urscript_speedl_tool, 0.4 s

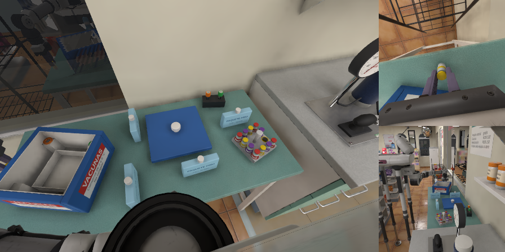R -643 554 252, 1 100 1, -31 0 95, 21. Base. Head -16 52. Camera 598, 0 79 62, 100 0 0

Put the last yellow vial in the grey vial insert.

speedl(in_tool([0.000, 0.000, -0.029, 0.00, 0.00, 0.00]), a=5)
rq_move(227)
set_base([0.000, 0.000, 0.000])
set_head([0.00, 0.00])
